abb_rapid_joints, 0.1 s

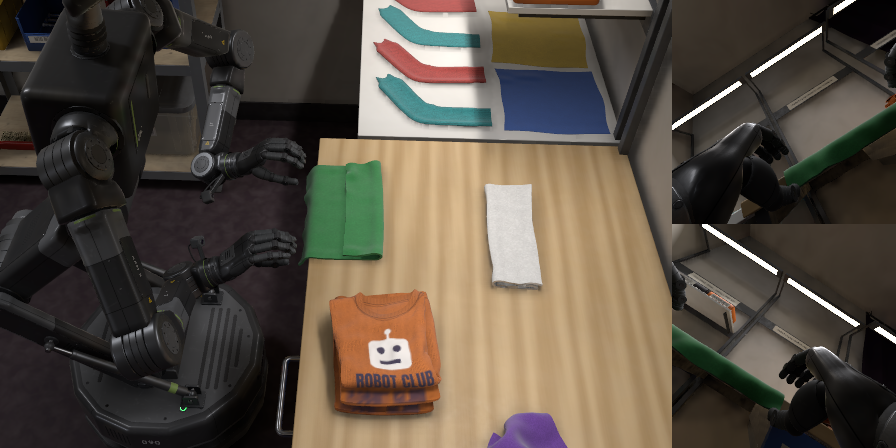R joints 36 44 -107 111 -91 -93 117, 363 -124 800, 95 16 -27, 27 6 96, 45, tips 15 17 125, 21 77 126, 4 77 125, -12 77 122, -27 79 109. L joints 42 41 -114 110 -87 -98 117, 365 113 801, 95 -17 -27, -26 5 -96, 44, tips 15 -17 125, 21 -77 125, 4 -77 125, -12 -78 122, -28 -79 109. Torso joints 248. Base. Camera 511 -1157 2009, -3 68 -74, 100 4 0
T_ROB_R: MoveAbsJ [35.9,44.0,-106.7,110.5,-90.7,-92.9,117.4], vmax, fine, tool0;
T_ROB_R: g_MoveTo 44.6;
T_ROB_R: Set_thumb [14.8,17.0,124.5];
T_ROB_R: Set_index [21.0,76.6,125.6];
T_ROB_R: Set_middle [3.9,76.7,125.4];
T_ROB_R: Set_ring [-12.3,77.1,121.6];
T_ROB_R: Set_little [-27.2,79.0,109.3];
T_ROB_L: MoveAbsJ [41.9,40.7,-114.1,110.0,-87.4,-98.0,117.0], vmax, fine, tool0;
T_ROB_L: g_MoveTo 44.5;
T_ROB_L: Set_thumb [14.6,-17.3,124.7];
T_ROB_L: Set_index [20.7,-76.9,125.5];
T_ROB_L: Set_middle [3.7,-76.6,125.1];
T_ROB_L: Set_ring [-12.5,-77.7,121.8];
T_ROB_L: Set_little [-27.9,-79.1,109.2];
Set_torso [247.8];
Set_base [0.0,0.0,0.0];

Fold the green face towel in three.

T_ROB_R: MoveAbsJ [35.5,41.2,-106.2,103.3,-93.7,-95.4,121.7], vmax, fine, tool0;
T_ROB_R: g_MoveTo 45.4;
T_ROB_R: Set_thumb [15.0,16.2,124.5];
T_ROB_R: Set_index [20.9,76.3,125.5];
T_ROB_R: Set_middle [4.0,76.4,125.3];
T_ROB_R: Set_ring [-12.3,77.5,121.6];
T_ROB_R: Set_little [-27.1,79.5,109.3];
T_ROB_L: MoveAbsJ [39.8,38.6,-111.6,102.7,-90.9,-98.8,121.2], vmax, fine, tool0;
T_ROB_L: g_MoveTo 45.3;
T_ROB_L: Set_thumb [14.7,-16.5,124.7];
T_ROB_L: Set_index [20.7,-77.4,125.5];
T_ROB_L: Set_middle [3.7,-77.1,125.0];
T_ROB_L: Set_ring [-12.4,-78.3,121.8];
T_ROB_L: Set_little [-27.9,-79.5,109.1];
Set_base [0.0,-0.1,0.0];
